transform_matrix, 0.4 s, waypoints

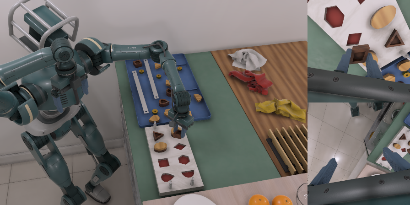R 325 -136 443, 0 0 -100, 0 100 0, 110. L 554 232 101, 0 0 -100, -100 8 0, 34. Base. Camera 1082 -656 1239, -44 58 -68, 79 61 0
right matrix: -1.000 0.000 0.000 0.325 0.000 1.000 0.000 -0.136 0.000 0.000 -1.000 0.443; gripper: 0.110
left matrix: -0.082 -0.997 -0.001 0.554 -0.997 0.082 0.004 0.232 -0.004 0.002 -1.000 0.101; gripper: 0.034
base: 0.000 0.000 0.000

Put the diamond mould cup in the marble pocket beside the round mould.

left matrix: -0.133 -0.991 0.002 0.569 -0.991 0.133 -0.004 0.213 0.004 -0.002 -1.000 0.064; gripper: 0.024
